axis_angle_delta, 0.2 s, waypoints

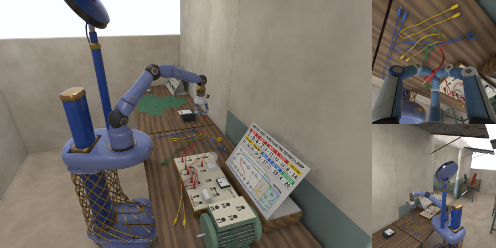R 531 310 247, 0 -1 -100, 40 -92 1, 7, tips 0 -14 133, 8 8 132, -6 8 131. Base. Camera 472 -1036 909, -3 88 -48, 100 3 1

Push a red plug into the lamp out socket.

position: 2.2 0.1 5.0; rotation: 0.10 -0.28 0.96 5.4; gripper: 0.0; thumb: 0.0 0.8 -0.5; index: -0.6 -0.6 -0.5; middle: 0.4 -0.6 -0.4
base: 0.0 0.0 0.0
